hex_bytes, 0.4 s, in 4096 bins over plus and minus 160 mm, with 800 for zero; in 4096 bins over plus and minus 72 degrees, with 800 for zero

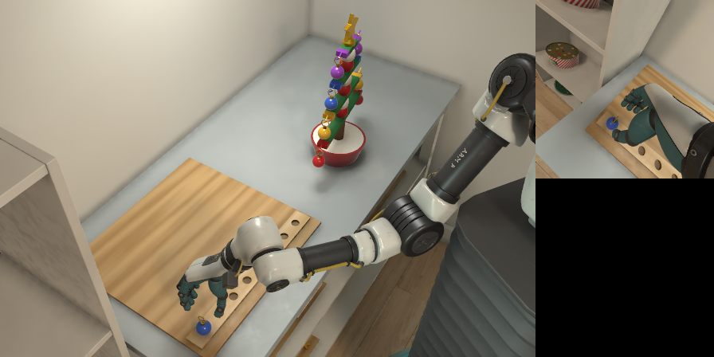R -137 977 615, -8 97 -25, -95 0 32, 49, tips 15 15 125, 21 79 126, 4 79 125, -13 79 122, -28 81 109. Base. Camera 1074, 0 70 71, 100 0 0

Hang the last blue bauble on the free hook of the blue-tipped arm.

7DE813A137F78057EF7EC800800800800800800800800800800800800800800800800800800
